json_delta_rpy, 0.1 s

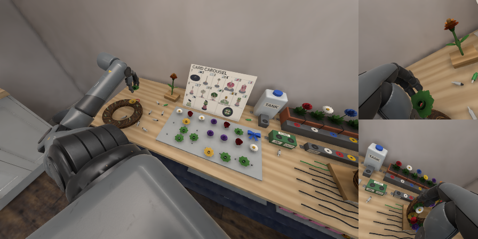R 520 -312 420, 0 0 -100, 100 0 0, 96, tips 17 -13 122, 29 106 123, 6 107 125, -18 107 121. L 352 693 214, 0 -1 -100, -78 -62 0, 51, tips 17 -12 123, 27 -80 125, 6 -79 125, -13 -41 62. Base. Head 45 50. Camera 104 54 648, 46 46 -76, 71 -71 0

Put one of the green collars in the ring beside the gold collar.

{"left": {"position": {"x": -3.3, "y": 11.5, "z": -18.7}, "rotation": {"roll": 0.1, "pitch": -0.2, "yaw": -0.4}, "grip": 0.38}}
